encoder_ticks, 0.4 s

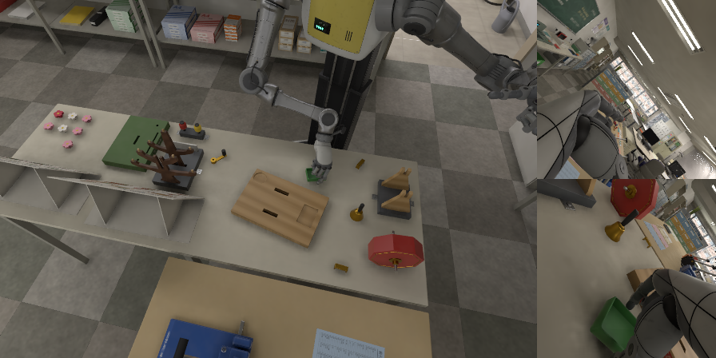R joints 38 6 -98 94 -7 -78 66, 387 163 21, 20 -17 -96, 73 68 3, 45, tips 12 9 134, 16 93 136, 7 47 80, -11 43 71. L joints -34 49 61 117 -73 35 -124, 384 557 598, 77 -63 2, -63 -77 -4, 74, tips 9 10 133, 16 -112 134, 6 -47 80, -10 -43 72. Torso joints 875. Camera 1058 410 1039, -44 -32 -84, -60 80 0
2476,2113,934,3123,1965,1161,2804,45,12,9,134,16,93,136,7,47,80,-11,43,71,1662,2605,2738,3379,1221,2451,636,74,9,10,133,16,-112,134,6,-47,80,-10,-43,72,875

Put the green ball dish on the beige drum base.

2475,2113,933,3120,1963,1166,2805,48,11,7,134,16,93,136,7,47,80,-11,43,71,1662,2604,2738,3379,1221,2451,635,74,9,10,133,17,-113,135,6,-47,80,-11,-43,72,875
